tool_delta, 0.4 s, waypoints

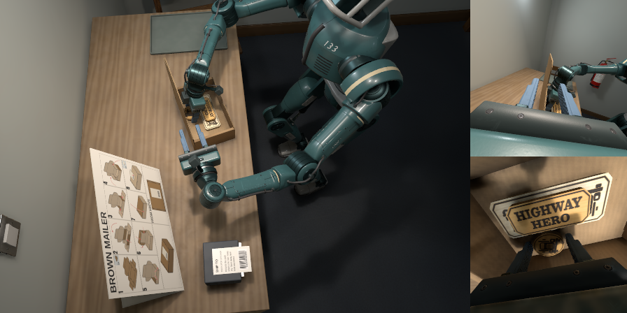R -169 1206 727, -21 97 -9, 34 -2 -94, 65. L -136 969 516, -34 0 94, 94 1 34, 39. Base. Camera 2083, 0 91 41, 100 0 0

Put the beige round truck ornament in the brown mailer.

R496498480500496500501 L500500500
